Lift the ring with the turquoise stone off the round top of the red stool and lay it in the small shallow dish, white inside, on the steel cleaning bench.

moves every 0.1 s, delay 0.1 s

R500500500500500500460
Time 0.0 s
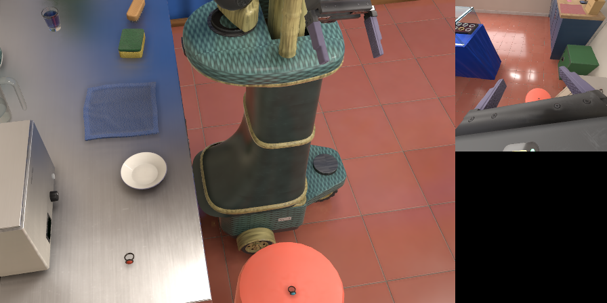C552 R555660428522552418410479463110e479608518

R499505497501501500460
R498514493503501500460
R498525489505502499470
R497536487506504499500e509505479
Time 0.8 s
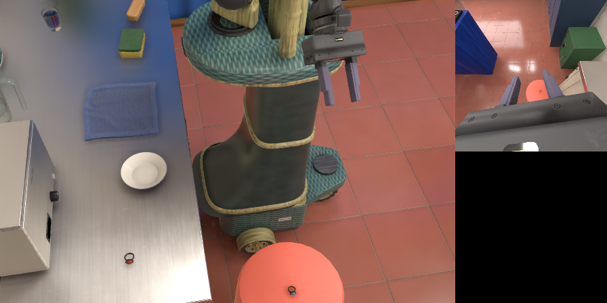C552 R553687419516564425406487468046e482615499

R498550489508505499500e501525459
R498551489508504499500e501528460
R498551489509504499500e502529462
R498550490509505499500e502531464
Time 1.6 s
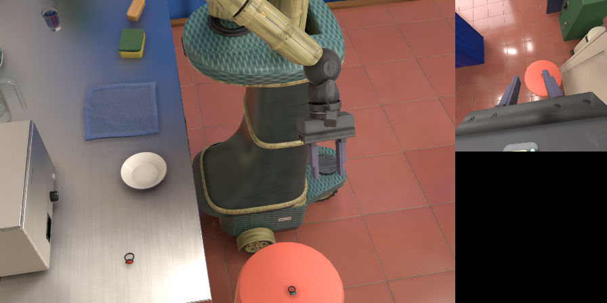C552 R552732409509582443402497480046e484642467

R498550491507504499500e503537475
R498550491506503499500e503537477
R497549491e503536480
R497549490501501500500e503539481
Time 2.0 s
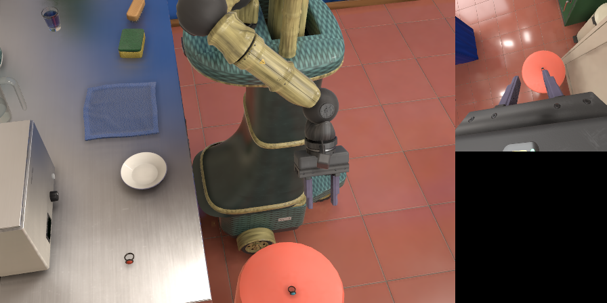C552 R550755405508586450401500485046e486659456

R498549490e503541483
R498550490e502540486
R496549491e502541488
R496548491e502541490
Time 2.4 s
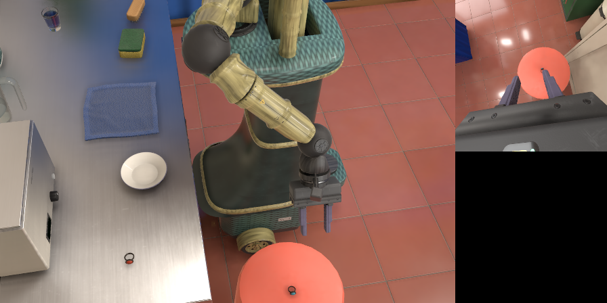C552 R549777400507586450401500485046e487677449

R496549491e502542492
R496549491e503542494
R495550491e504541496
R494549491
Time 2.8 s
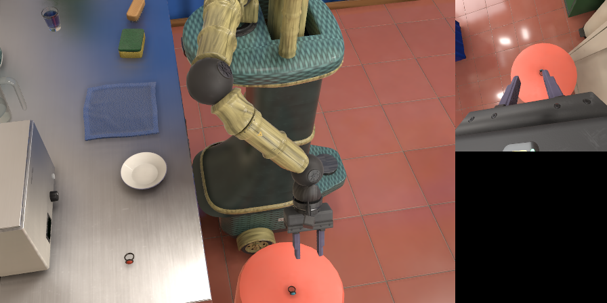C552 R547800396507586450401500485046e489696447

R495545493e503540500
R494540495e500536502
R495529496
R498518497
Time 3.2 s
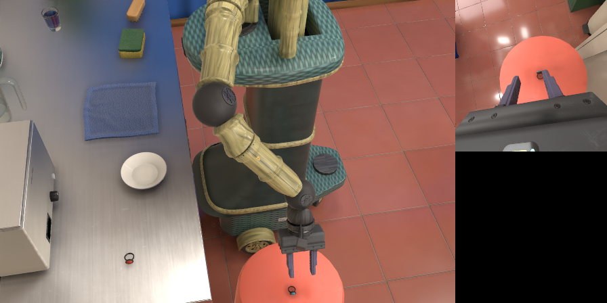C552 R545817393507586450401500485046e490711447

R499510499
hold
R501499500500499500500
hold
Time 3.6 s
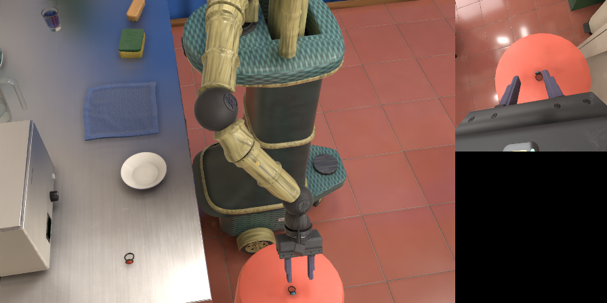C552 R544820393507586450401500485046e491713447

hold
R497505500
R494514499
R492523497
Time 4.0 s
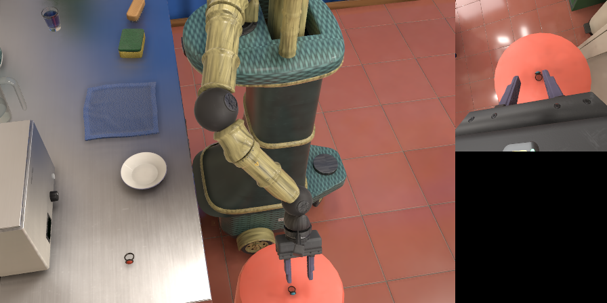C552 R544822393507586450401500485046e491714447

R493529497
R495527497
R498521498
R499514499e501515504
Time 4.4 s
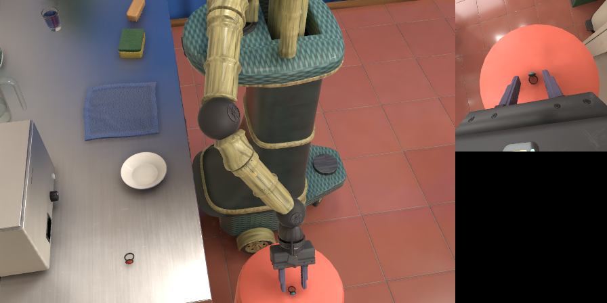C552 R541834391507586450401500485046e493725449

R500508500
R500504499
hold
hold
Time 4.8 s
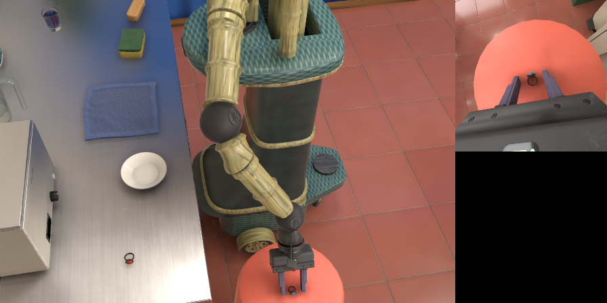C552 R541836391508586450401500484046e493727450

hold
R500500500
R500499500
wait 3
R500499500500500500465
hold
hold
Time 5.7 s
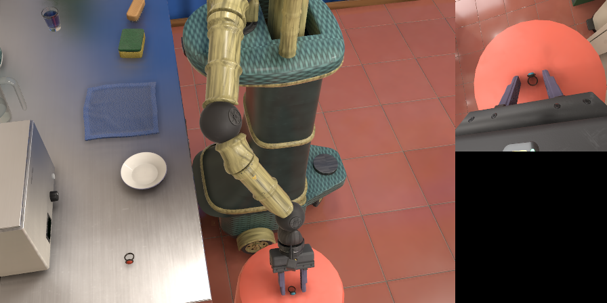C552 R541836391507586450401500485042e493727450

hold
hold
hold
R500496500
R500489500
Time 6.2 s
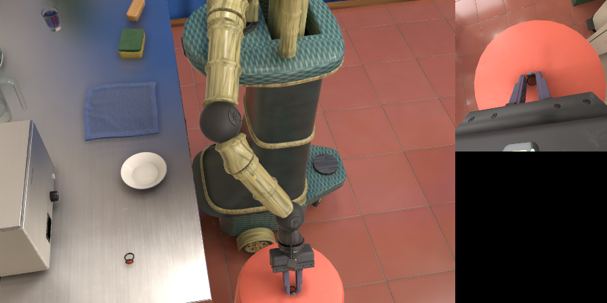C552 R541836391507586450401500485020e493727450

R500480500
R500472500
R500471501
R500477501
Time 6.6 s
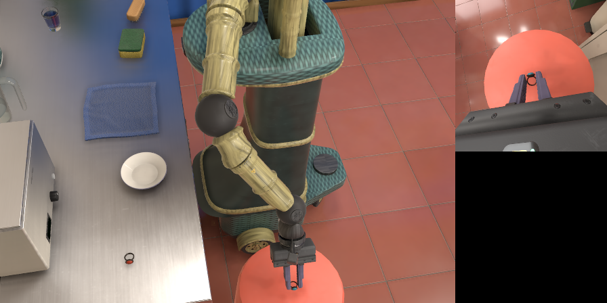C552 R541825391508586450401500485020e490717448

R500486500
R500494499
hold
hold
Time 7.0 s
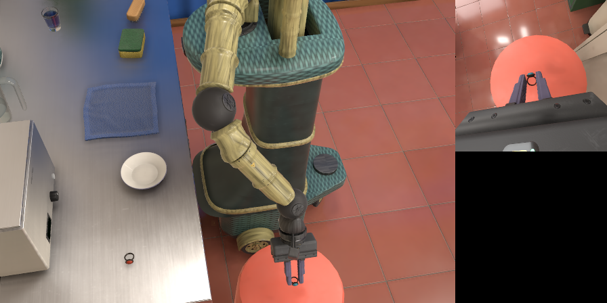C552 R541821391508586450401500485020e490713447

R500489500e494494500
R500477501
R498466501
R497458501
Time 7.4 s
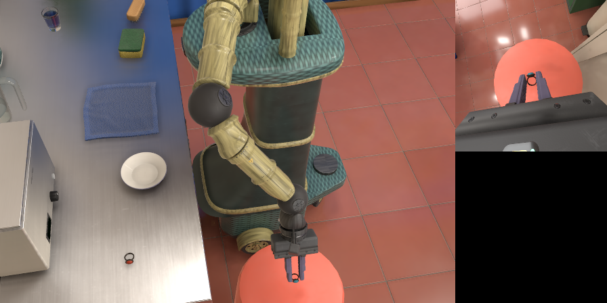C552 R541812392508586450401500484020e487706447

R494450501501503500500
R492447503501506500500e489454504
R489447504501507500500e489456506
R486448504501507500500e488456509
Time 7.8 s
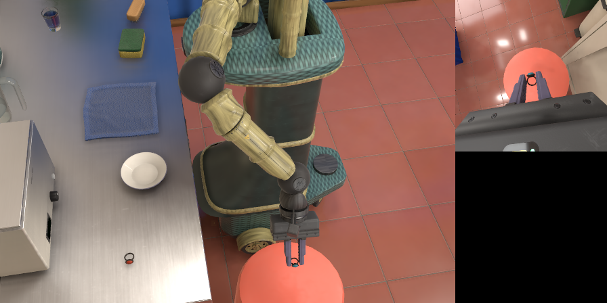C552 R538792393505586450400500490020e484691448

R484449505500507500500e487455512
R481450507500507500500e487455515
R478451508501507500500e485456518
R475453509501507500500e484459520
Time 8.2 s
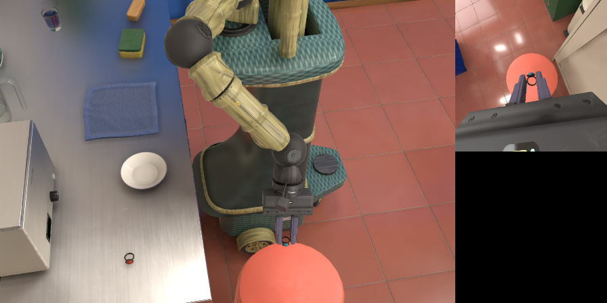C552 R529767396500587450400501502020e476667455

R471454510501507500500e482460523
R469457511501506500500e482462526
R466460512501506500500e481464529
R463463513501507500500e481467530
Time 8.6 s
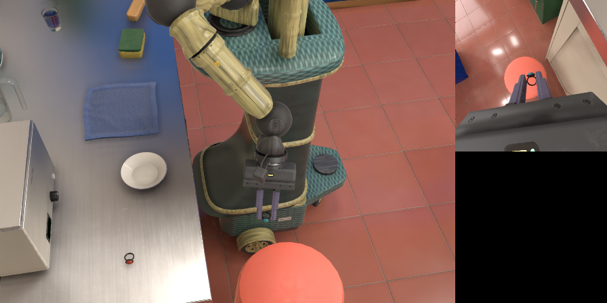C552 R517750400495587451401501511020e470653463

R459466515500507500500e481468533
R458470516500507500500e481472534
R456475517501507500500
R453479517501507500500
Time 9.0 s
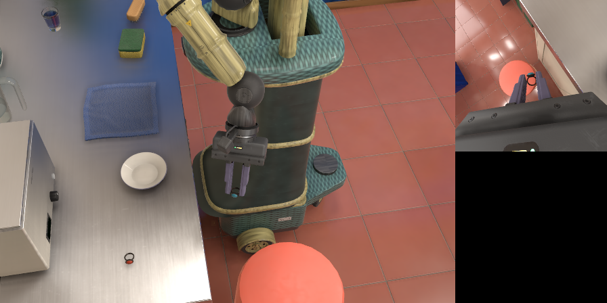C552 R496734408490587453403501523020e459636482

R451484518501507500500
R449488519501507500500
R449495519501506500500e481491530
R449500519500506500500e480496526
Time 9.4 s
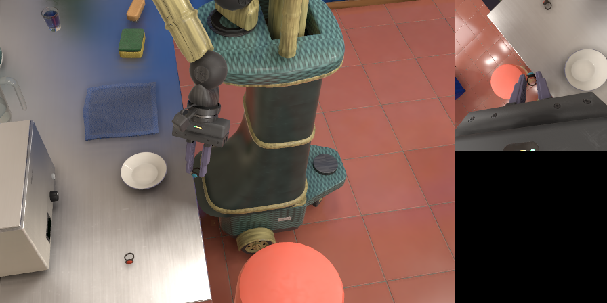C552 R474729416485588455405501532020e452629497

R450508519500507500500e481500522
R452514518501507501500e482504516
R460519515
R471521511500501500500
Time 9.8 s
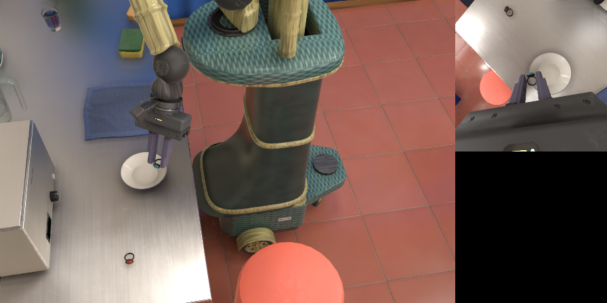C552 R454735424481588457408500540020e444631504

R482518507
R491512504
R497506502
hold
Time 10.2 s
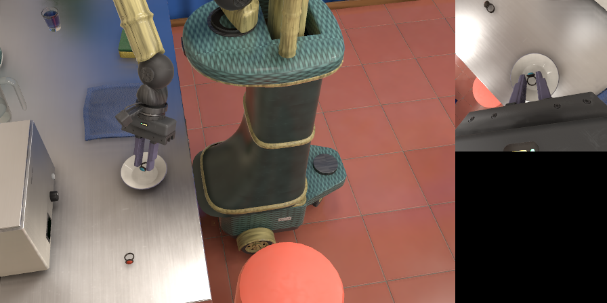C552 R448741426481588457408500540020e440634505

R500500500
hold
R500500500
R499505499
R498510499
R499511499
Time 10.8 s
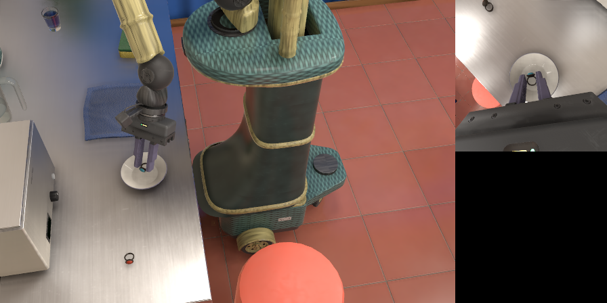C552 R448742426481588457408500540020e439635504

R500510500
R500507500
R500505500
R500503500
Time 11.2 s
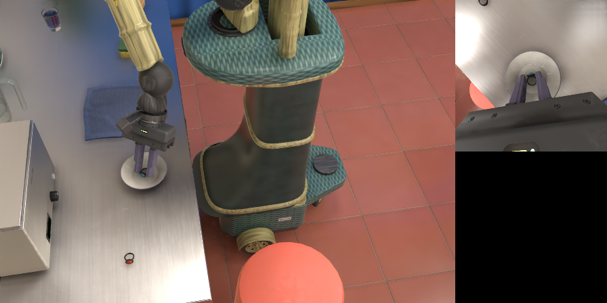C552 R448746426481588457409500540020e436639502

hold
hold
R500500500500500500513
R500499500
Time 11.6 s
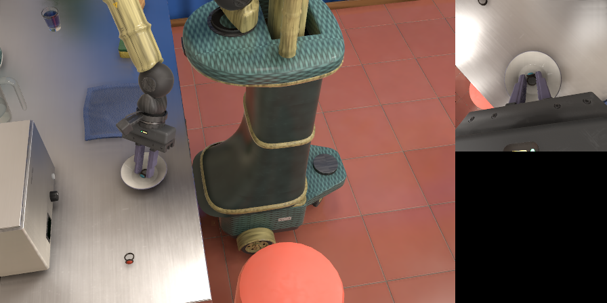C552 R448747426481588456408500540020e436639502

hold
hold
hold
R500499500
R500493500
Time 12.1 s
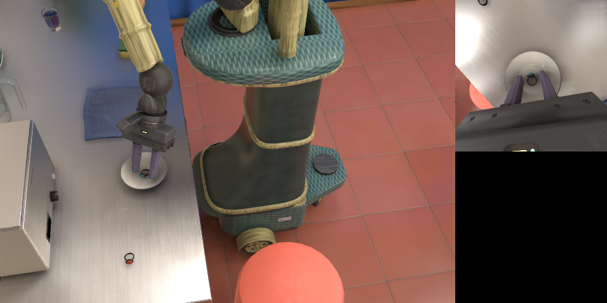C552 R448746426481588456408500540033e436639502

R500486501
R501476503e511481513
R503467506e516475518
R504462510e520471523
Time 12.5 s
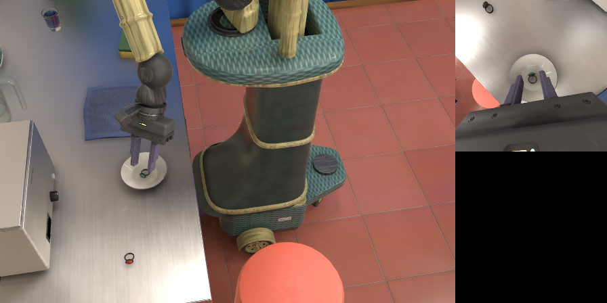C552 R448736427481588456409500540033e441631507

R505461512e521472526
R505467511
R504475509
R502486505
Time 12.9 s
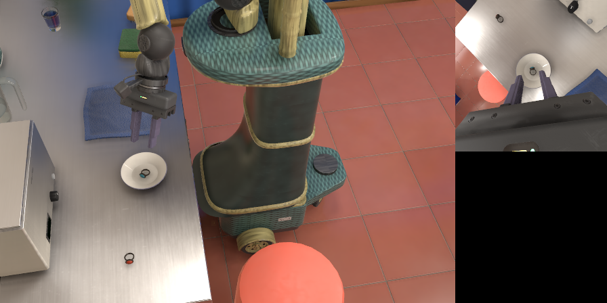C552 R450722432481588456408500540033e450621517

hold
hold
hold
hold
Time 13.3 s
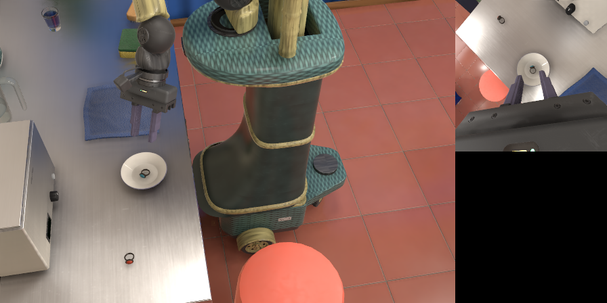C552 R450721432481588456408500540033e450620518

hold
hold
hold
hold
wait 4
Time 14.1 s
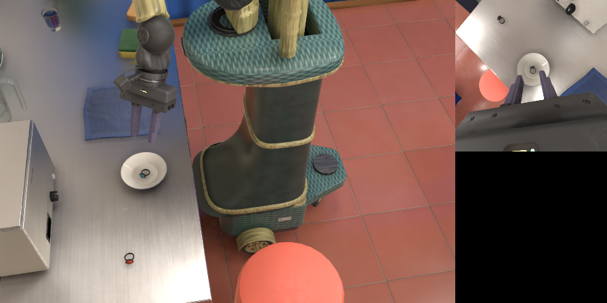C552 R450721432481588456408500540033e450620518

hold
hold
hold
hold
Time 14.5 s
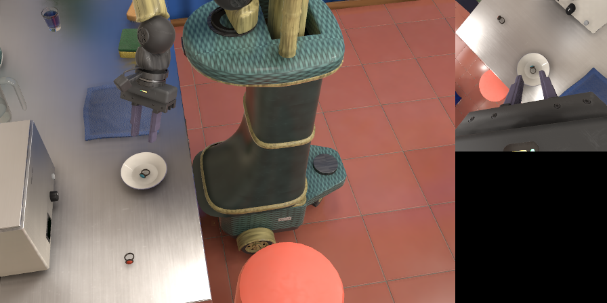C552 R450721432481588456408500540033e450620518

done
